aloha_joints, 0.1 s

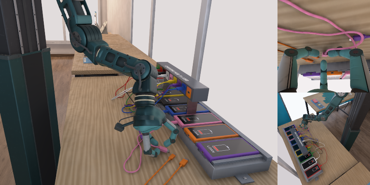R joints 18 21 60 -29 -62 -83, 544 -164 14, 36 15 -92, 12 97 20, 27, tips 0 -22 137, 19 11 136, -19 11 136. Torso joints 805. Base. Camera 631 -717 412, -27 89 -36, 95 30 4
[0.321, 0.373, 1.050, -0.499, -1.084, -1.448, 0.18, 0.000, -0.022, 0.137, 0.019, 0.011, 0.136, -0.019, 0.011, 0.136, 0.805, 0.000, 0.000, 0.000]

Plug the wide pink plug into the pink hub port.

[0.269, 0.482, 0.876, -0.581, -1.188, -1.311, 0.18, 0.000, -0.021, 0.136, 0.019, 0.011, 0.136, -0.018, 0.011, 0.137, 0.805, 0.000, 0.000, 0.000]
